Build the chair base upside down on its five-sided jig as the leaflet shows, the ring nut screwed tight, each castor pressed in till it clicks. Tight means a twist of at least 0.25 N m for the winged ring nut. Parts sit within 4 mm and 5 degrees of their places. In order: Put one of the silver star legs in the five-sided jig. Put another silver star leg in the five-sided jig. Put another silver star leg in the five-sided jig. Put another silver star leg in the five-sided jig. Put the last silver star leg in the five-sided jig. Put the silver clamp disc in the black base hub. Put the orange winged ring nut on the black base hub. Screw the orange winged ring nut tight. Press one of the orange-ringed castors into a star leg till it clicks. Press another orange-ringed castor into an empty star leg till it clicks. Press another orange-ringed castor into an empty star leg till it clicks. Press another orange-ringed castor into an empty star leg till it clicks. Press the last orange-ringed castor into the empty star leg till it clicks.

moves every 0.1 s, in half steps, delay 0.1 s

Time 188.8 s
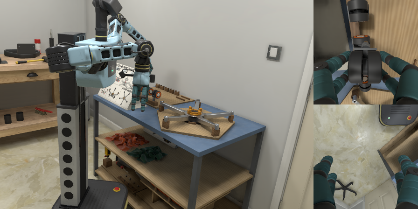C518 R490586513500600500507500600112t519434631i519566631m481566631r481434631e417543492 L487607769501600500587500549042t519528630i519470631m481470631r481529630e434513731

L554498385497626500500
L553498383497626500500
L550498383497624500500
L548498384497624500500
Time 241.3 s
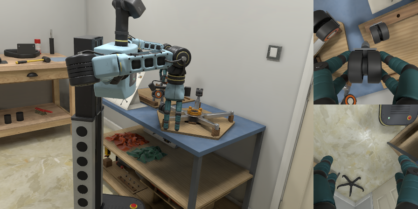C518 R520586472500600500509500600112t519434631i519566631m481566631r481434631e448543452 L525607724501600502475498597042t518528630i519470631m481470631r481529631e451545701

L592502336496554498500
L592504336496554498500
L592506336497554497500
L591508337497556497500
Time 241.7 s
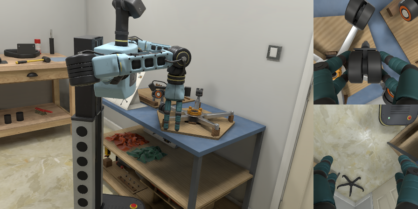C518 R520586472500600500509500600112t519434631i519566631m481566631r481434631e448543452 L540607698501600501504499600042t518528630i519470631m481470631r481529631e462547704

L591508337497556497500
L591508337496556498500
L592508336496554498500
L591508337496554498500e650546452
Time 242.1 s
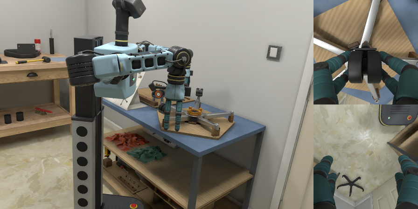C518 R520586472500600500509500600112t519434631i519566631m481566631r481434631e448543452 L556609673502600499534500594042t518528630i519470631m481470631r481529631e481554704

L591508337497554497500e646542436
L591506337497554497500e644536419
L592506338499554496500e641526402
L592508338499554499500
